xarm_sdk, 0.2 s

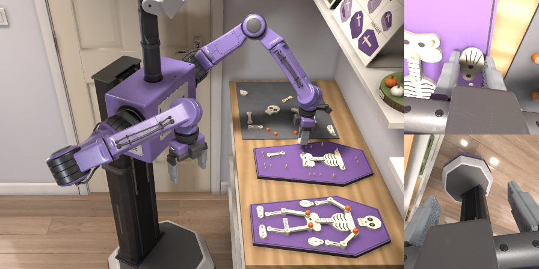R 343 -267 286, 0 0 -100, -38 -93 0, 94. L 522 349 62, 0 0 -100, -48 88 0, 32. Base. Camera 866 -1117 1146, -39 71 -59, 88 48 -1
right.set_servo_cartesian([343.5, -267.3, 285.9, 180.0, -0.1, -22.3])
right.set_gripper_position(850)
left.set_servo_cartesian([521.6, 349.4, 61.9, 179.9, 0.1, -151.3])
left.set_gripper_position(294)
base.move(0.0, 0.0, 0.0)

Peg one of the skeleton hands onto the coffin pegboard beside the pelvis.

right.set_servo_cartesian([343.3, -267.5, 285.9, 180.0, -0.1, -22.3])
left.set_servo_cartesian([522.0, 349.3, 59.2, 180.0, 0.1, -151.4])
left.set_gripper_position(204)
